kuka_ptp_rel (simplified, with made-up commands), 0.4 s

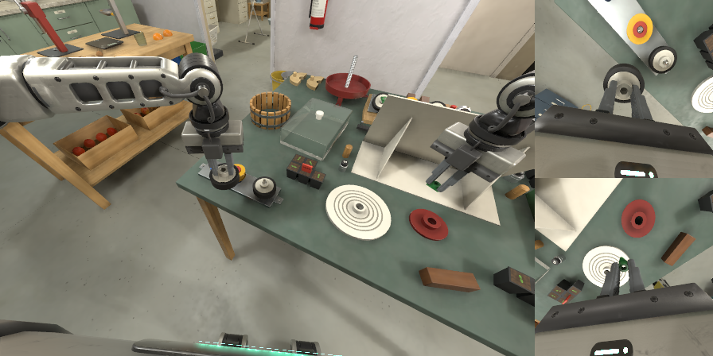R joints 98 70 -104 103 -89 83 -93, 420 -357 171, 0 0 -100, -81 -58 0, 16. L joints 91 39 -96 106 -91 85 -105, 422 136 171, 0 0 -100, 12 -99 0, 25. Torso joints 470. Base. Camera 117 6 518, 64 5 -77, 8 -100 0

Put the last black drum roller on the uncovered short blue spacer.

R: GRIP(0.0)
L: PTP_REL {A1 -1.20, A2 -0.74, A3 0.61, A4 -16.75, A5 0.56, A6 -0.10, A7 -15.99}
L: GRIP(0.0)
SET_base({forward 0.4, left 0.1, turn_left -0.02})
